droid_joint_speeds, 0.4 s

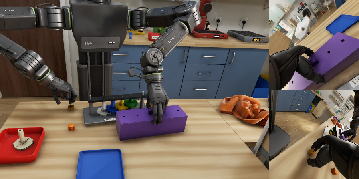R joints 101 70 -123 121 114 -43 -56, 379 -198 38, 0 0 -100, 1 100 0, 32, tips 12 17 104, 20 61 105, 6 61 105, -8 34 56, -18 33 50. L joints 107 28 -126 98 59 -50 86, 588 99 69, 1 0 -100, -100 5 -1, 73, tips 13 4 104, 20 -82 105, 5 -82 105, -8 -34 55, -18 -33 50. Torso joints 714. Base. Camera 1121 -181 481, -83 32 -47, 32 94 7

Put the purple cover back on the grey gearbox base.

[0.00, 0.00, 0.00, 0.00, 0.00, 0.00, 0.00, 0.61, 0.000, 0.000, 0.000, 0.000, 0.000, 0.000, 0.000, 0.000, 0.000, 0.000, 0.000, 0.000, 0.000, 0.000, 0.000, 0.08, 0.02, 0.03, 0.02, 0.11, -0.04, -0.08, 0.31, 0.003, -0.044, -0.003, -0.002, 0.020, 0.000, 0.001, 0.019, 0.000, 0.000, -0.001, -0.008, 0.001, 0.000, -0.008, 0.000, 0.000, 0.000, 0.000]
